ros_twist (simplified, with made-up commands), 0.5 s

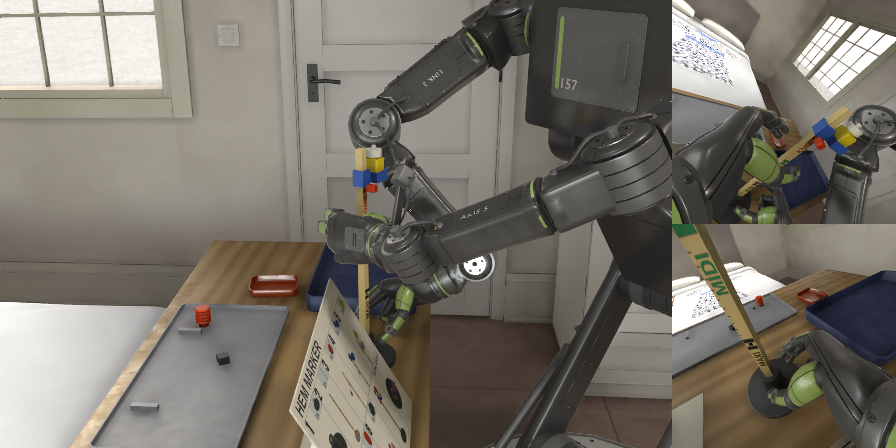R 368 -198 47, 73 3 -69, 3 -100 -2, 49, tips 15 15 125, 24 78 125, 7 79 125, -10 41 65, -22 40 58. L 412 -167 274, -70 -68 -23, -69 72 0, 54, tips 15 -13 124, 24 -81 125, 7 -81 125, -10 -41 66, -21 -39 59. Base. Camera 1097 785 712, -52 -78 -35, -83 56 -3

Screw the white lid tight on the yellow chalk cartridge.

right_twist: {linear: {x: -0.100, y: -0.082, z: 0.149}, angular: {x: 0.19, y: 0.08, z: -0.26}}
right_gripper: {position: 0.049}
right_thumb: {thumb_x: 0.000, thumb_y: 0.000, thumb_z: 0.000}
right_index: {index_x: 0.000, index_y: 0.000, index_z: 0.000}
right_middle: {middle_x: 0.000, middle_y: 0.000, middle_z: 0.000}
right_ring: {ring_x: 0.000, ring_y: 0.000, ring_z: 0.000}
right_little: {little_x: 0.000, little_y: -0.002, little_z: 0.003}
left_twist: {linear: {x: 0.000, y: 0.000, z: 0.000}, angular: {x: 0.00, y: 0.00, z: 0.00}}
left_gripper: {position: 0.053}
left_thumb: {thumb_x: 0.000, thumb_y: 0.000, thumb_z: 0.000}
left_index: {index_x: 0.000, index_y: 0.000, index_z: 0.000}
left_middle: {middle_x: 0.000, middle_y: 0.000, middle_z: 0.000}
left_ring: {ring_x: 0.000, ring_y: 0.000, ring_z: 0.000}
left_little: {little_x: 0.000, little_y: 0.000, little_z: 0.000}
cmd_vel: {linear: {x: 0.000, y: 0.000}, angular: {z: 0.000}}
